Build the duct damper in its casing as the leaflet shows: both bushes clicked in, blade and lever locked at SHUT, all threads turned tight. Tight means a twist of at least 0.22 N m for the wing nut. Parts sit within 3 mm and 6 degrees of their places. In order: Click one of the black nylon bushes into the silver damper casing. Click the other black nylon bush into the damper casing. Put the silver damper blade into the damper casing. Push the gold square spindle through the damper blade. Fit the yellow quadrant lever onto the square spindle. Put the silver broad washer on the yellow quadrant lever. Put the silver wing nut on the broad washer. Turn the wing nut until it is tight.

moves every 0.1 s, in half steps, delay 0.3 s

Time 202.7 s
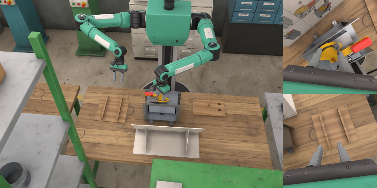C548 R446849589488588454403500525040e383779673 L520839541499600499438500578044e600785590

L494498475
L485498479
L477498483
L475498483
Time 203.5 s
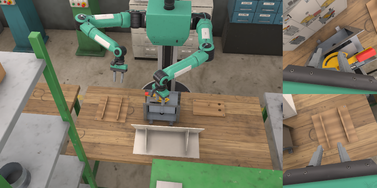C548 R446850589488588454403500525040e383779673 L516839532499600500438500578043e590786590

L488496529
L497498531
L511498530
L522498525e528494497
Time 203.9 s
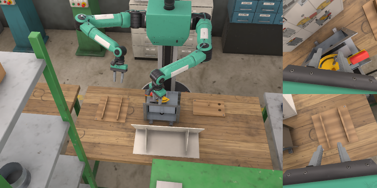C548 R446849589488588454403499525040e383779673 L512839535499600499438500578043e588785590

L528498522
L529498520
L529498511
L529498501
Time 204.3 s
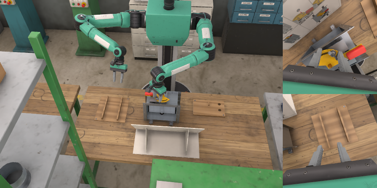C548 R446849589488588454403500525040e383779673 L515839540499600499438500578044e595784590

L527498492
L523498482
L515498476
L506498472
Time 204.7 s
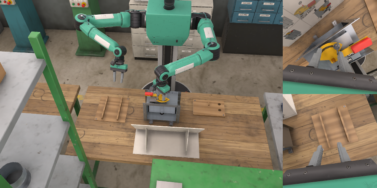C548 R446849589488588454403500525040e383779673 L520839541499600499438500578044e601784590

L492498475
L485498479
L479498482
L475498483
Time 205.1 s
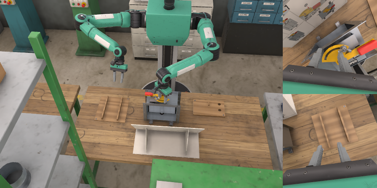C548 R446849589488588454403499525040e383779673 L521839535499600500438499578044e597785590

L473498492
L474498502
L477496516
L483496525
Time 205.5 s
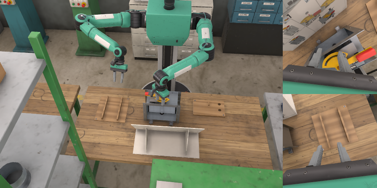C548 R446850589488588454403500525040e383779673 L516839532499600500438500578044e590785590

L490496529
L499496531
L509498531
L521498526
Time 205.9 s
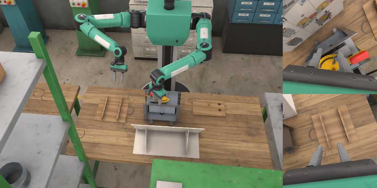C548 R446849589488588454403499525040e383779673 L512839535499600499438500578043e589785590

L528498522
L529498520
L529498511
L529500501
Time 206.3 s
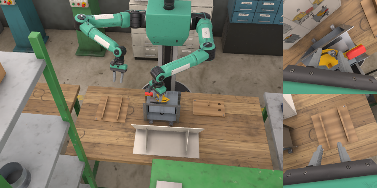C548 R446849589488588454403500525040e383779673 L515839540499600499438500578044e595784590

L526500490
L523500482
L515498476
L506498472
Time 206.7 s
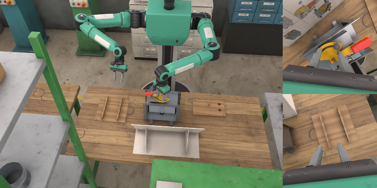C548 R446849589488588454403500525040e383779673 L520839541499600499438500578044e600784590

L494498475
L483498481
L478496485
L475496483
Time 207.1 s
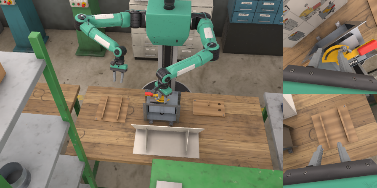C548 R446849589488588454403499525040e383779673 L521839535499600500438499578044e598785590

L477498491
L481498498
L489494505
L497490505
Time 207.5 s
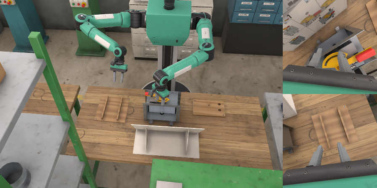C548 R446850589488588454403500525040e383779673 L516839532499600500438500578044e590785590

L500480510
L498476519500500500478
L496482544
L495492565
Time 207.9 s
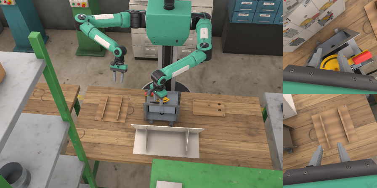C548 R446849589488588454403500525040e383779673 L514837532499600499438500578043e588784591

L499498549
hold
hold
hold
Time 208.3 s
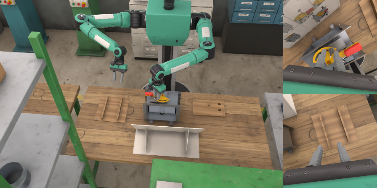C548 R446849590488588454403500525040e383779673 L513835542499600499438500578022e593782590

hold
hold
L503500503500506502500
L502504501500512502500
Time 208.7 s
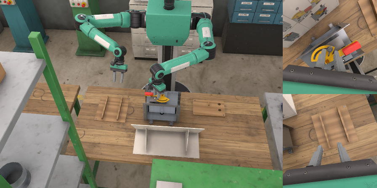C548 R446850589488588454403500525040e383779673 L513835542499600499438500578022e593782590

L502508501500520500500
L503510503500528500500
L503510503500528500500
L503508503498524500500
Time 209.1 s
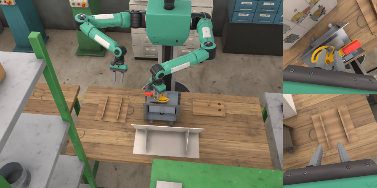C548 R446849589488588454403500525040e383779673 L513836542498600500444499583022e593783590

L503502503498514500500
L503500503
hold
L502498501500500500478
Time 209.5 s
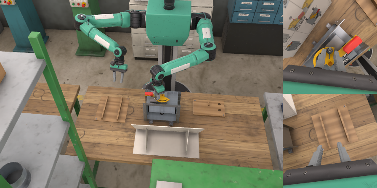C548 R446849589488588454403500525040e383779673 L513838542498600499459500591022e594785590

hold
hold
hold
L501498504500504500500
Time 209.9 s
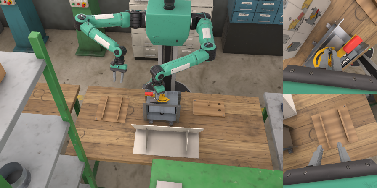C548 R446849589488588454403500525040e383779673 L513838542499600499459500591003e594785590

L501498504500524500500
L501498504500550500500
L501498504500574500500
L501498504500590500500
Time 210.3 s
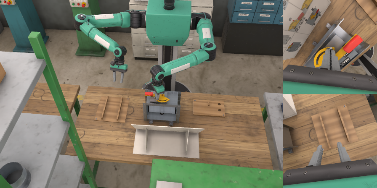C548 R446849589488588454403500525040e383779673 L513838542499600499466500594003e594785590

L501498504500598498500
L501498504498602499500
L501498504498602500500
L501498504500600500500
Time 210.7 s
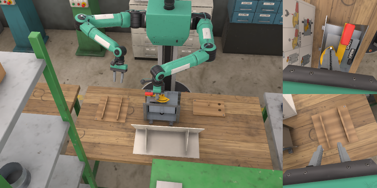C548 R446849589488588454403500525040e383779673 L513838542499600500526501597003e594786590

L501498504500586498500
L501498504498566499500
L501498504498540500500
L501498504500518500500
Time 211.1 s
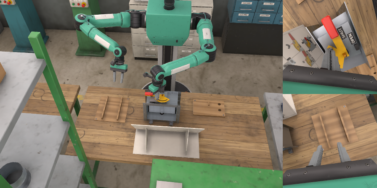C548 R446849589488588454403500525040e383779673 L513838542499600500581501559003e594787590

hold
hold
L501498504500504500522
hold
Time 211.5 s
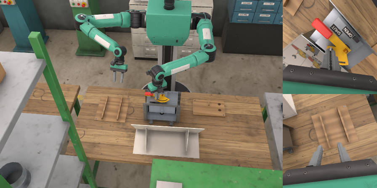C548 R446849589488588454403500525040e383779673 L513838542499600500589501545003e594787590

L503498503
hold
hold
hold
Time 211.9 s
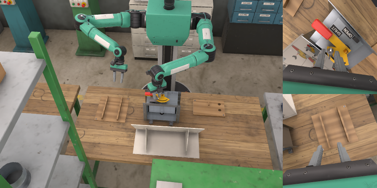C548 R446849589488588454403500525040e383779673 L512838542499600500590501543025e593787590

hold
L503480503
L506462507498500500500
L517450519495500503500
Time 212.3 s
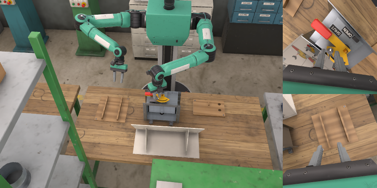C548 R446849589488588454403500525040e383779673 L513838542499600500590501543025e594787590

L533448535491500506500
L551456552487500507500
L563470565483500508515e603476510
L566480571481500509500
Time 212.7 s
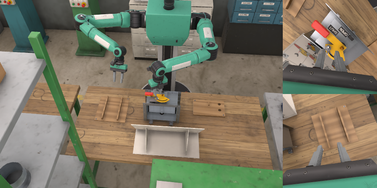C548 R446850589488588454403500525040e383779673 L516829545497600496590505543025e601782590

L567482575484500510500
L561482568484500510500
L553480559483500508500
L538482548483500508500
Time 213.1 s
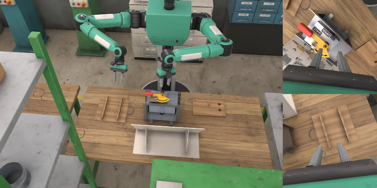C548 R446849589488588454403500525040e383779673 L529824560491598483590516542040e623778593

L526486539483500508500
L515490529487500507500
L507492519491498506500
L502496510
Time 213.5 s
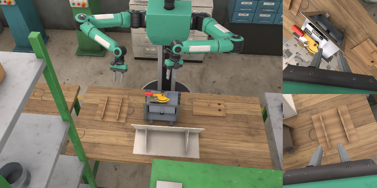C548 R446849589488588454403500525040e383779673 L537821570485594470588527539040e637776598

L501498504498500500500
hold
hold
hold
